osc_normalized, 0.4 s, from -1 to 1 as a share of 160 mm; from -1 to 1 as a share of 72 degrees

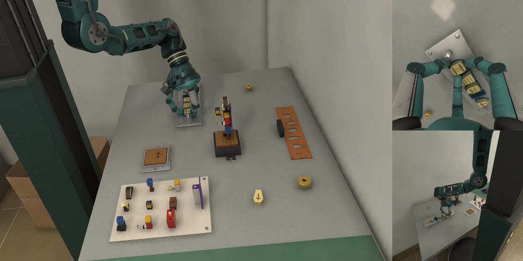R 267 98 26, 0 0 -100, -43 90 0, 35, tips 0 -26 152, 22 13 152, -23 13 153. Base. Camera 288 -851 622, -1 81 -58, 99 -8 -12

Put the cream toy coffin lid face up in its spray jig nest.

[-0.006, -0.064, 0.165, 0.000, 0.000, -0.006, 0.53, 0.000, 0.000, 0.000, 0.000, 0.000, 0.000, 0.000, 0.000, 0.000, 0.000, 0.000, 0.000]
